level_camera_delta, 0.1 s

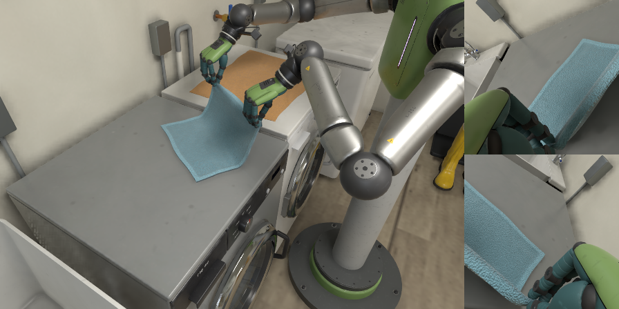R -53 507 978, -6 100 -4, -79 -8 -61, 0, tips 16 35 125, 21 50 125, 5 49 125, -13 47 122, -28 49 110. L 72 507 757, -6 100 -1, 99 6 11, 0, tips 15 -36 125, 21 -51 126, 3 -49 125, -13 -47 122, -28 -49 109. Camera 634, 1 65 76, 100 -1 0

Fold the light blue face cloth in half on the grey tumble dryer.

R481504488497504506500t505545475i496475487m500489494r500500500l500500500 L476505486500504500501t507458476i498525487m502511494r500500500l500499500
